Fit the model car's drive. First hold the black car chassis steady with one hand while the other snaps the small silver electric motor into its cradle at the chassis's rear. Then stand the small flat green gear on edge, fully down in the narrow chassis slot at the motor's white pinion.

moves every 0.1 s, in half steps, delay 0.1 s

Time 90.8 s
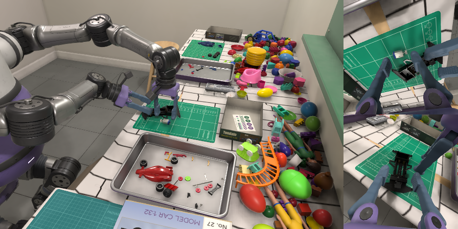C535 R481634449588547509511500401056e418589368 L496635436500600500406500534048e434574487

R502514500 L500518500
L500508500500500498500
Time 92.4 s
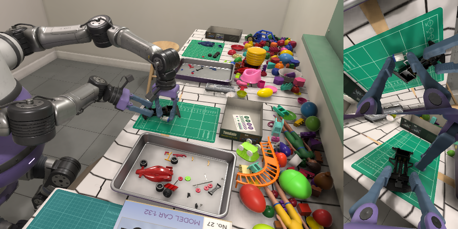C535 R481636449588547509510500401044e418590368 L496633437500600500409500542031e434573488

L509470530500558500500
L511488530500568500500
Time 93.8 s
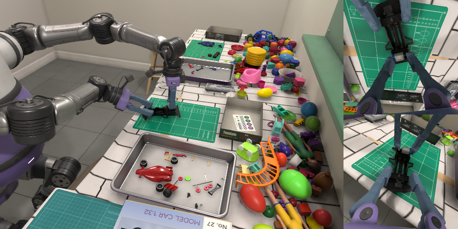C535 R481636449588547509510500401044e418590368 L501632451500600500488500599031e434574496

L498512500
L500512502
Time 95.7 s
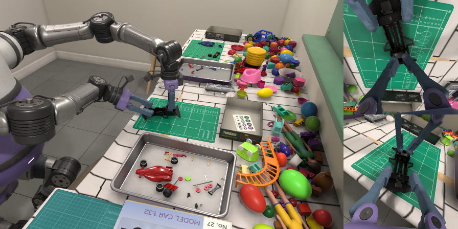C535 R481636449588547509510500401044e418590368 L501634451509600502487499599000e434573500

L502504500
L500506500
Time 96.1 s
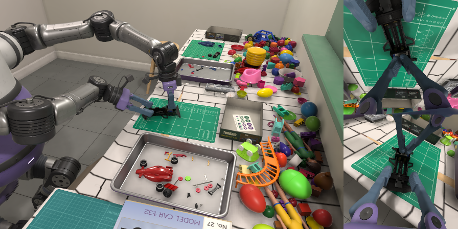C535 R481636449588547509510500401044e418590368 L501636451512599502487500599000e433573502

L500512500
L500510500
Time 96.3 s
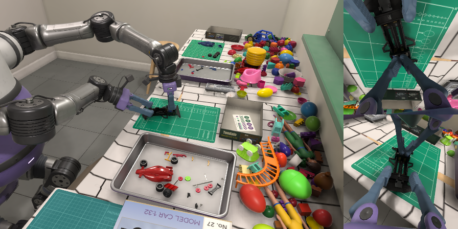C535 R481636449588547509510500401044e418590368 L501636451512599502487500599000e434574502

L500514500
L500518500
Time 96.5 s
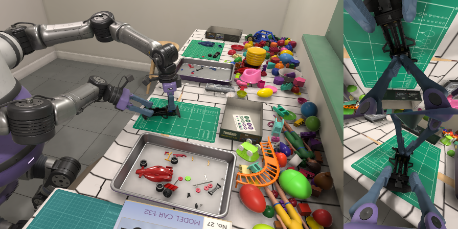C535 R481636449588547509510500401044e418590368 L501637451512599502487500599000e434574502

L500522500
L498526500
L498530500
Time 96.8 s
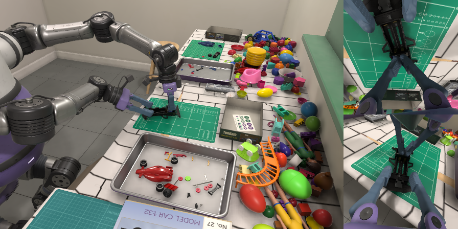C535 R481636449588547509510500401044e418590368 L501637451513599501487500599000e434574502

L498536500
L498540500
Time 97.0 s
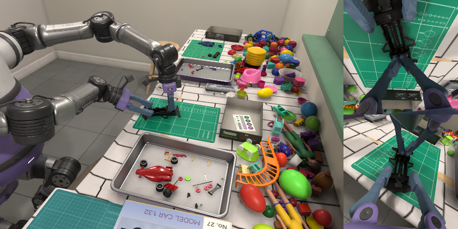C535 R481636449588547509510500401044e418590368 L501637451513599501487500599000e434574502

L498544500
L500550500
L500554500
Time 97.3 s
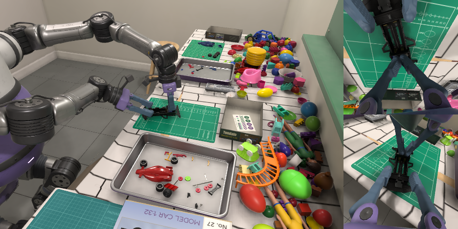C535 R481636449588547509510500401044e418590368 L501637451513599501487501599000e434574502

R504504500 L502504500
hold
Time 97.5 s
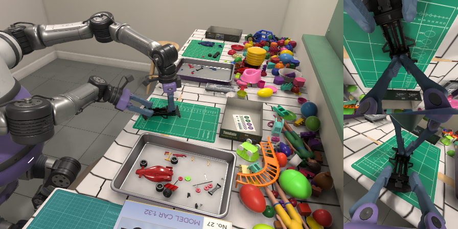C535 R482636449588547509510500401044e417590368 L502637451512599502487500599000e434574501

R502504500 L500506500
hold
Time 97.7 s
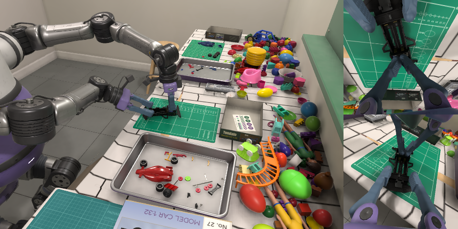C535 R482636449588547509510500401044e418590368 L502637451512599501487500599000e434574501

R500504500500500502500 L498506500500500500500
hold
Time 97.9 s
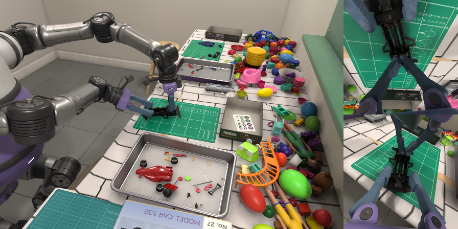C535 R482636449588547509510500401044e418590368 L502637451513599501487500599000e434574502

R500504500500500502514 L498502500
L496492500
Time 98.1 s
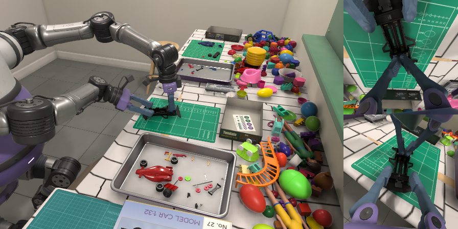C535 R482636449588547509510500401044e418590368 L502637451513599501487500599000e434574502

L498482504500492502500
L503474514498472504500
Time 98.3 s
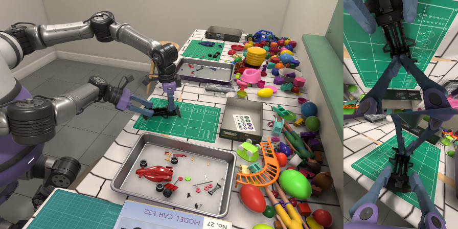C535 R482637449588547509510500401058e418590368 L501635452512599502484500599000e433573502

R500496500 L505478520496454506500
R498486500 L505488526496442508500
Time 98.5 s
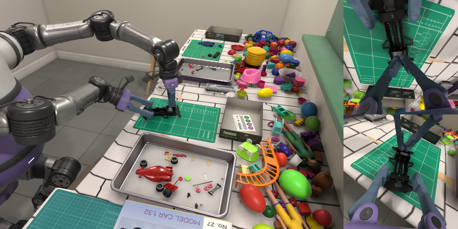C535 R482637449588547509510500401058e418590368 L502632454510600502468501595000e433572502

R498472492500500500460 L505498528494436508500
R501458480500500502460 L505502528494434508500
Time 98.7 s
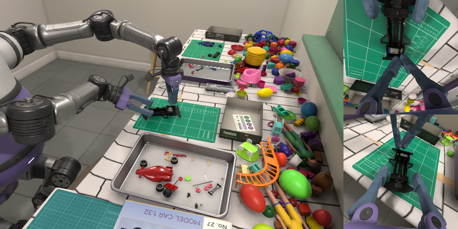C535 R481634449588547509511500401057e418588367 L502632457506600502446501584000e433573501

R510452460500502508460 L505500528496434506500
R525458427499504514474 L505500524496432506500
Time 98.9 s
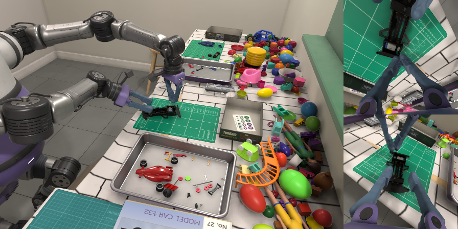C535 R482628445586550509510500400017e418585363 L503632460503600502426501567000e434573501

R536468402499504518500 L505502524496432504500
R546478390499506520500e491472416 L505502520498434502500
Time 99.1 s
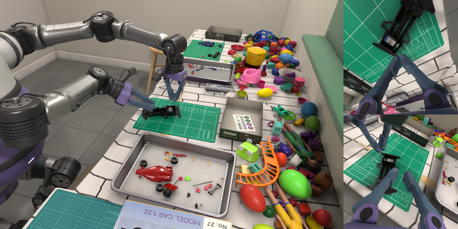C535 R486625434583555507508501400013e418582354 L504632463500600500411500546000e434574502

R550488386499506520500e487476422 L503500518500432500500
R552496386501506522500e485486431 L503500516500432500500
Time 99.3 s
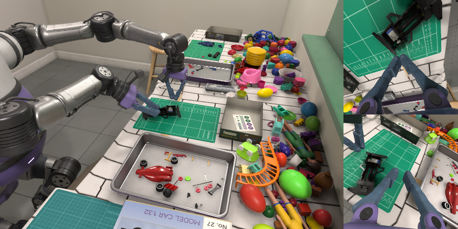C535 R492623421579562505506501400013e416579346 L504632465500600500402500521000e433573503

R551502384499506524500 L505502514500434500500
R553502382499506524500 L505502514500434500500
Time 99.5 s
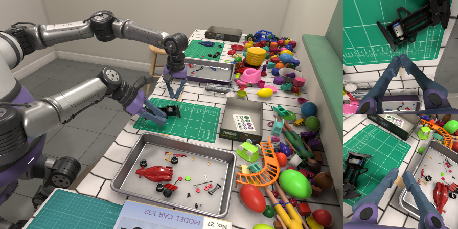C535 R497623409573569503504501400013e415578339 L504632466500600500400500496000e433573503

R551502384499506522500 L503500514500432500500
R551504384499506522500 L503500514500432500500
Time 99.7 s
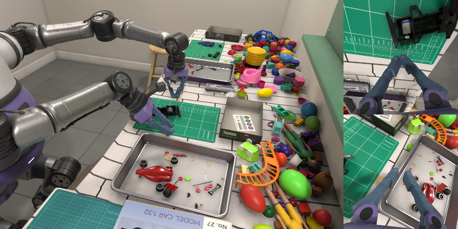C535 R503623396567575502501501400013e413579335 L505632468500600500404500471000e433573504

R550506390499506522500 L503500514500432500500e498494504
R542512402499504520500 L502500512500432500500e498490502
